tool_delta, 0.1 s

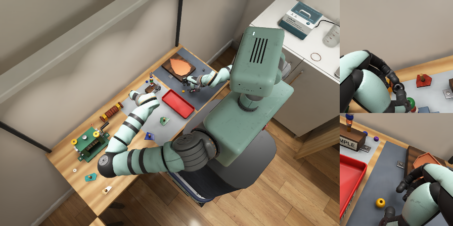R 129 1118 652, -31 93 -20, -54 0 84, 17, tips 14 19 90, 14 60 91, 6 37 62. L -119 991 525, 14 93 35, 92 1 -40, 6, tips 15 -25 90, 15 -50 92, 6 -36 59. Base. Camera 1970, 3 91 41, 100 -3 0

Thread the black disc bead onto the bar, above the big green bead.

Rt499500500i500500500m500500499 L491500521500500500499t500499499i500502499m500500500 B500500500
